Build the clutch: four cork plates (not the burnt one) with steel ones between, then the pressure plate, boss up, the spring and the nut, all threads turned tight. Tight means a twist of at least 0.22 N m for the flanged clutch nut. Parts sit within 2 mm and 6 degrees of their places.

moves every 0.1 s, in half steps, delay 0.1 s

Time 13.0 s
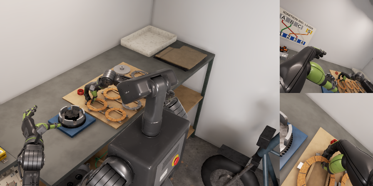C535 R457767605498600502420497561009t515535624i524560625m506560625r490541558l479539553e551732574 L429699484540523589586524455096t515512623i521394624m504394625r487393622l472396602e437749377

R503482499r500501498l500501499
R501468498
R501464498
R501466498r499501499l500501499
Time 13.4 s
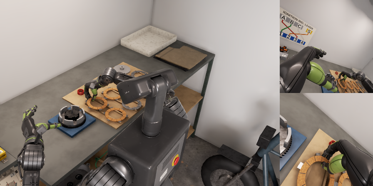C535 R457762605497600502420497560009t515535624i524560625m506560625r490541557l478540552e551730575 L429699484540523589586524455096t515512623i521394624m504394625r487393622l472396602e437749377

R501476498
hold
hold
hold
R499482497
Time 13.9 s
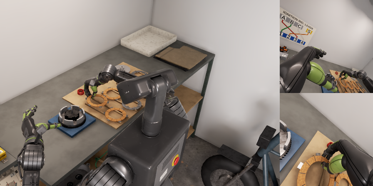C535 R457759605498600502420497561009t515535624i524560625m506560625r490542556l478541551e550729575 L429699484540523588586524455096t515512623i521394624m504394625r487393622l472396602e437749377

R497466492
R486444481
R476432469501498498500e467476508
R461434452503498499500
